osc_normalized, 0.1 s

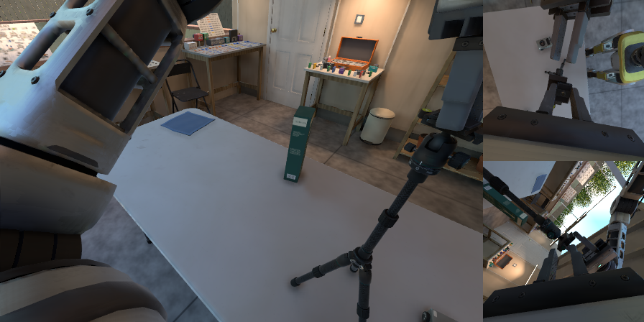R 399 -67 508, 41 91 1, -75 33 57, 25. L 413 -2 528, -8 -19 -98, -91 42 0, 27. Base. Camera 108 54 623, 62 49 -61, 62 -79 0

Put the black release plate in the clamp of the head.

[0.000, 0.000, 0.000, 0.000, 0.000, 0.000, 0.54, 0.025, -0.005, -0.001, 0.000, 0.000, 0.000, 0.65, 0.000, 0.000, 0.000]
